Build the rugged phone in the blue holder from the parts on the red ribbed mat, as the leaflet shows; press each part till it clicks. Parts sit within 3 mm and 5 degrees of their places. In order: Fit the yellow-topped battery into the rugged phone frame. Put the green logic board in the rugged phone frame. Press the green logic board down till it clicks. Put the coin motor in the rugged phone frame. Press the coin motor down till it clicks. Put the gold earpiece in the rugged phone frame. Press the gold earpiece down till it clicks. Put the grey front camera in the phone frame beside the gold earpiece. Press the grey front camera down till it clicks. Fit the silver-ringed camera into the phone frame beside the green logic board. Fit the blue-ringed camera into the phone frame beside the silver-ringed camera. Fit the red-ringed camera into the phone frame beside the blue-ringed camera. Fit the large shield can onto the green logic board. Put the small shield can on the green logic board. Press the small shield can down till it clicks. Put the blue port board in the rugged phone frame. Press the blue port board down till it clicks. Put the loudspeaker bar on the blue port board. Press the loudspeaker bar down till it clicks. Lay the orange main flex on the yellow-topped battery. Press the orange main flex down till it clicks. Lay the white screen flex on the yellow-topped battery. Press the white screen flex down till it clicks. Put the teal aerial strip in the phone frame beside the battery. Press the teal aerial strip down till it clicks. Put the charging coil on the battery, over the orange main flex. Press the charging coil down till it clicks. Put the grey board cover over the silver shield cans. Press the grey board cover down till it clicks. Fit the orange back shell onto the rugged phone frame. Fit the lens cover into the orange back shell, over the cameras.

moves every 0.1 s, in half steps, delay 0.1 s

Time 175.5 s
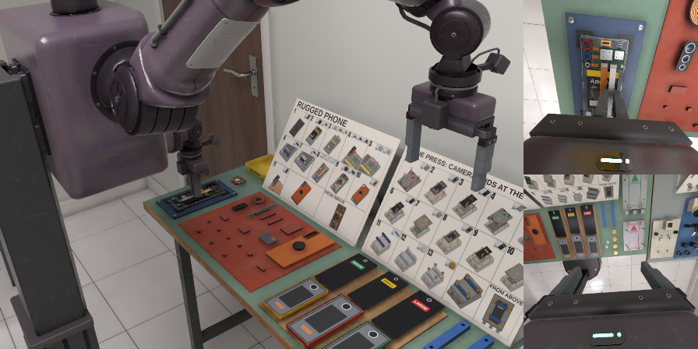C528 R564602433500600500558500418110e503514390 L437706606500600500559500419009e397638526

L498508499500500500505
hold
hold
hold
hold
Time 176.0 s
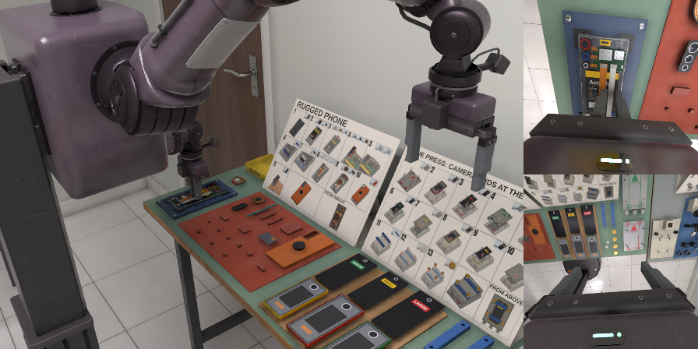C528 R564602433500600500558500418110e503514390 L437708605500600500559500419014e397638526

L498496499
L498492499
L498492499
L499498497
L499500497
hold
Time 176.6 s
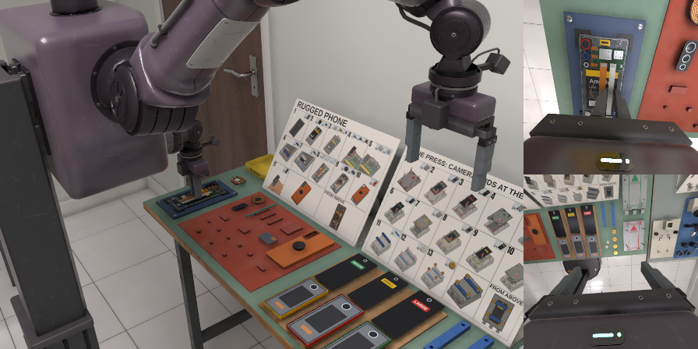C528 R564602433500600500558500418110e503514390 L437706605500600500559500419014e396638526

L498498499498500499486
hold
hold
hold
L499500502
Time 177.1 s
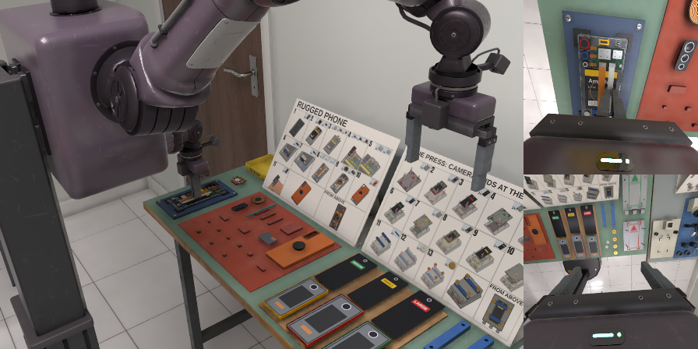C528 R564602433500600500558500418110e503514390 L437706605500600499559499419000e397638525

L497506501
L498510499
L497512498
L497514498
L496518495
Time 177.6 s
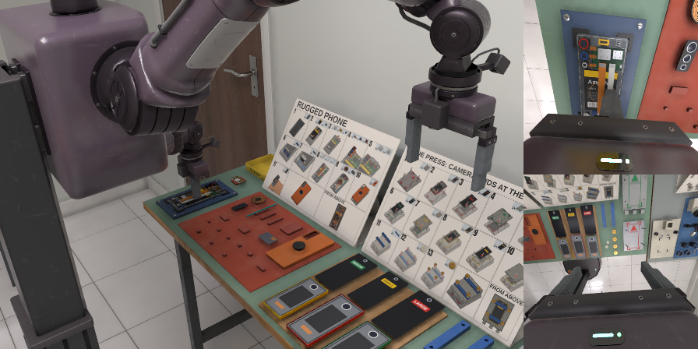C528 R564602432500600500558500418110e503514390 L437707605500600499559499419000e397638526

L494522494500500500500
L494522494
hold
hold
L497508498
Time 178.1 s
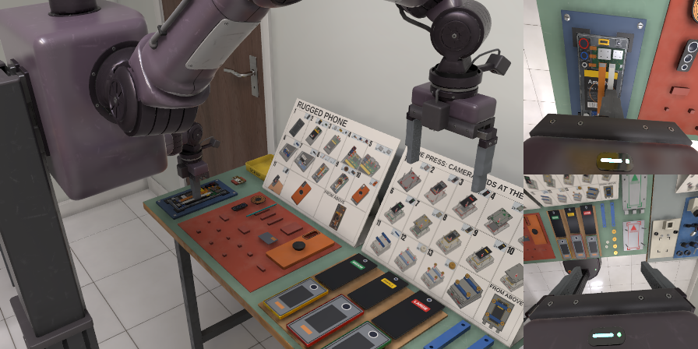C528 R564602432500600500558500418110e504514390 L437708605500600501559501419000e396638526

L500494500
L503486499
L510480495500500500514
L535484482
L562492474
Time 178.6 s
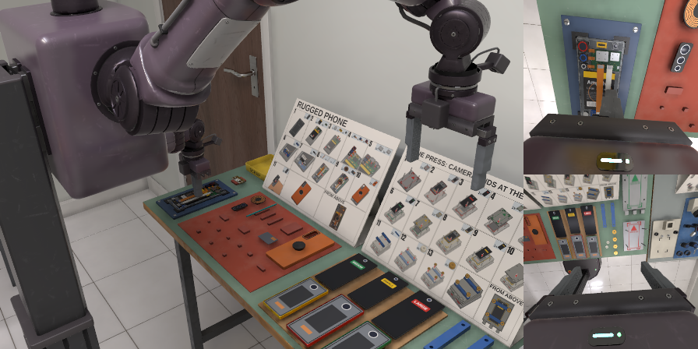C528 R564602433500600500558500418110e503514390 L440705604500600500559500419000e397638525

L580498469
L587500466
L588500464
L588498464
L588498464
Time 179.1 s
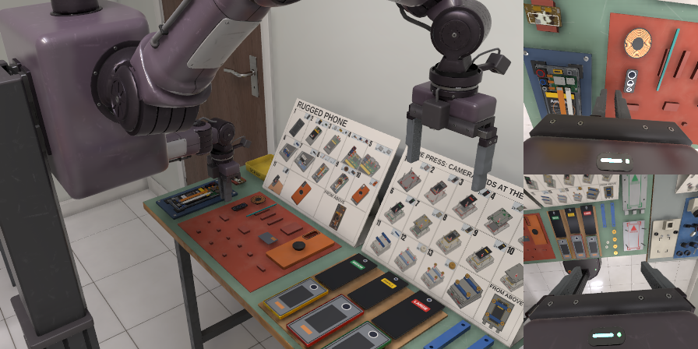C528 R564602433500600500558500418110e503514390 L463705595499600500559500419014e402638528

L588498464
L578498468
L565498473
L544500483
L523498491
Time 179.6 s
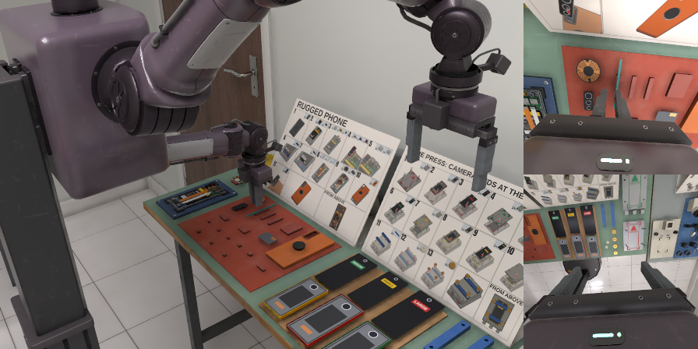C528 R564602432500600500558500418110e503514390 L485705587499600500558500419014e413635532

L508498495
hold
hold
hold
hold
L498508499501502498500
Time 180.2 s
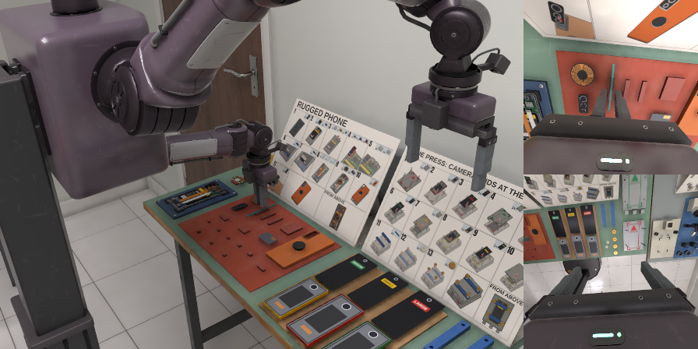C528 R564602432500600500558500418110e503514390 L487705586500600500559500419014e415634533

L498518496
L497520498
L497514501
L497510501
L497506501
